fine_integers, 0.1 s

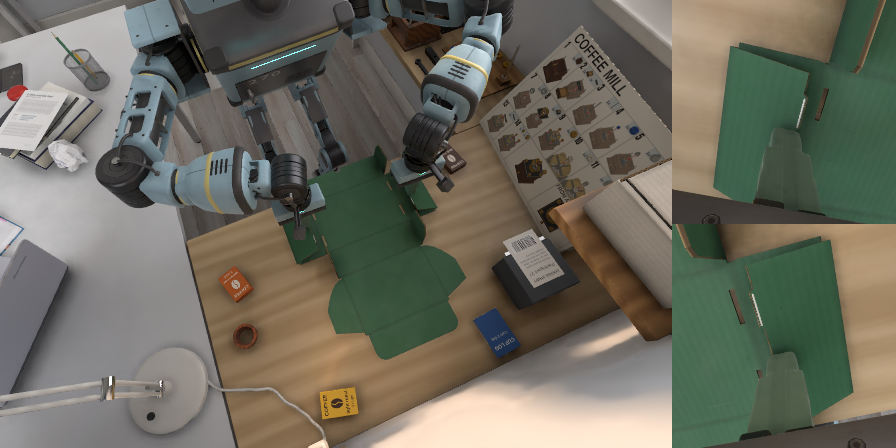R 529 -110 48, 0 0 -100, -5 -100 0, 0. L 560 167 49, 1 -1 -100, -5 -100 1, 0. Base. Camera 894 -137 816, -39 11 -91, 41 91 -6
52896,-11010,4824,31400,-800,58,0,55954,16676,4854,31287,-705,196,0,0,0,0

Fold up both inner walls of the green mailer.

53001,-12363,7116,31445,-734,72,34,55569,18088,7131,31245,-631,187,0,-7,2,0
